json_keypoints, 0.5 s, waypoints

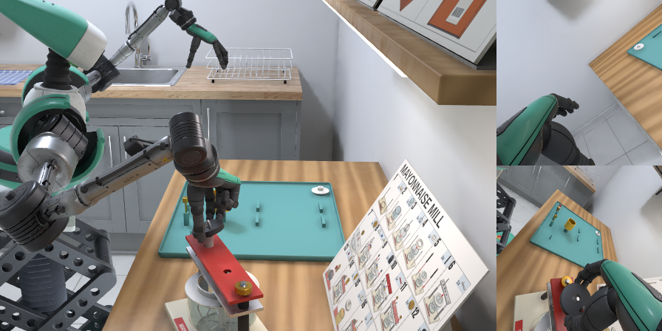R 307 -565 189, 2 0 -100, 56 83 1, 51, tips 14 12 125, 24 78 125, 7 78 125, -10 43 56, -22 42 51. L 529 395 293, 0 1 -100, -94 34 1, 96, tips 15 12 123, 21 -106 124, 4 -106 125, -13 -107 122, -28 -104 102. Base. Camera 107 -1458 640, 28 90 -35, 96 -29 0
{"right": {"points": [304.6, -565.8, 309.4, 286.6, -595.1, 189.0, 326.5, -535.8, 189.8], "thumb": [14.4, 11.7, 124.6], "index": [23.7, 78.2, 124.9], "middle": [6.6, 78.3, 125.0], "ring": [-9.8, 43.0, 56.2], "little": [-21.9, 42.2, 50.7]}, "left": {"points": [529.1, 394.2, 413.2, 474.2, 414.8, 293.5, 583.3, 375.2, 292.9], "thumb": [15.1, 12.0, 123.1], "index": [21.1, -105.7, 124.2], "middle": [4.0, -106.2, 125.3], "ring": [-12.5, -106.9, 121.5], "little": [-28.1, -104.4, 102.2]}, "base": [0.0, 0.0, 0.000]}

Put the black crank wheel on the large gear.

{"right": {"points": [304.9, -565.9, 320.1, 291.0, -589.0, 199.8, 322.6, -542.1, 200.4], "thumb": [16.4, 27.8, 122.6], "index": [22.8, 70.5, 124.0], "middle": [6.5, 71.7, 123.6], "ring": [-10.0, 42.8, 56.1], "little": [-21.3, 41.4, 51.4]}, "left": {"points": [529.4, 394.2, 413.3, 474.5, 414.8, 293.7, 583.5, 375.2, 293.0]}, "base": [0.0, 0.1, 0.000]}
